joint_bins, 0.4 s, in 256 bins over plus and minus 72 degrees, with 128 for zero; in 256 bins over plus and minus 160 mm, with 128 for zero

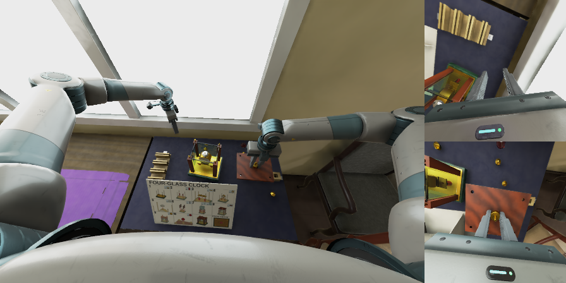R joints 78 42 -107 123 -112 74 -93, 461 -187 991, -1 0 -100, -2 -100 0, 26. L joints 85 34 -113 77 91 -63 -17, 685 268 976, 0 0 -100, 87 48 0, 46. Torso joints 920. Base. Camera 131 5 1635, 58 4 -81, 7 -100 0

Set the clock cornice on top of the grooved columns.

133 111 136 118 139 135 136 0 128 128 128 128 128 128 128 92 128 128 128 128
